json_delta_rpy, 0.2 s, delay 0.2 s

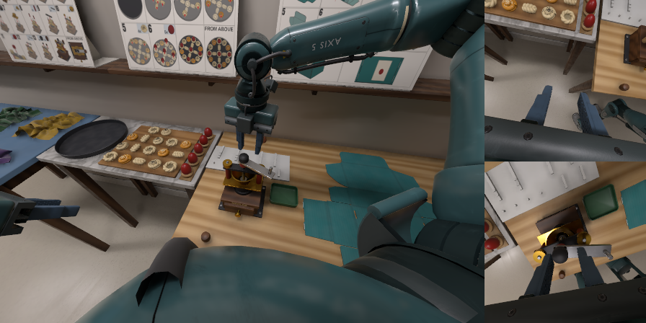R 410 -156 248, 3 -1 -100, -67 -75 -1, 37. L 377 261 236, 41 -29 -86, -57 -82 0, 40. Base. Head -20 46. Camera 105 -27 531, 66 -24 -72, -34 -94 0

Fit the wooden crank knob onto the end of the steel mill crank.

{"right": {"position": {"x": -1.7, "y": -19.7, "z": 3.8}, "rotation": {"roll": -1.6, "pitch": -3.0, "yaw": 7.1}}, "left": {"position": {"x": -9.1, "y": -28.7, "z": -19.9}, "rotation": {"roll": 0.1, "pitch": 0.0, "yaw": -7.7}}}
